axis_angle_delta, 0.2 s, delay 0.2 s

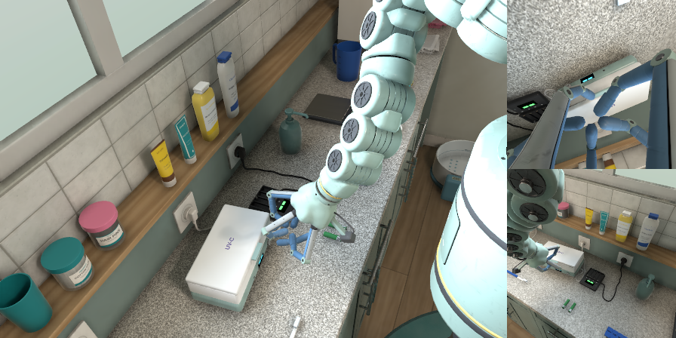R 457 65 124, 49 13 -86, 81 30 50, 9, tips 0 0 192, 15 -5 133, 9 13 133, -9 13 133, -15 -5 133. Camera 187 555 857, 40 -62 -67, -88 -46 -10

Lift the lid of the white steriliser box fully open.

position: 0.9 1.5 -5.0; rotation: 0.33 -0.32 -0.89 11.0; gripper: 0.9; thumb: 0.0 0.0 0.0; index: 0.0 0.0 0.1; middle: 0.0 0.0 0.0; ring: 0.0 0.0 0.0; little: 0.0 0.0 0.1
